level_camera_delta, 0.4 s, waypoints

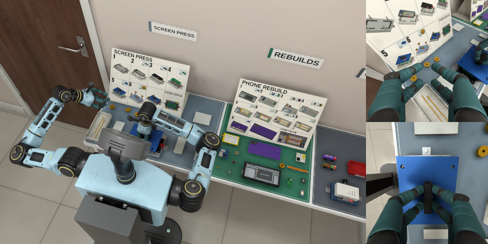R -147 1320 774, -13 99 4, 28 0 96, 9, tips 19 -10 130, 19 14 131, -19 14 131, -19 -11 130. L -350 1230 924, 67 64 37, 49 -1 -87, 15, tips 19 16 131, 19 -16 131, -19 -16 131, -19 16 131. Base. Camera 1399, 3 84 54, 100 -3 0

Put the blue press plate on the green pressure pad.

R500501499501498499491t500529481i500455465m500457466r500540467 L500500500500500500499t500500500i500500500m500500500r500500500 B500500500
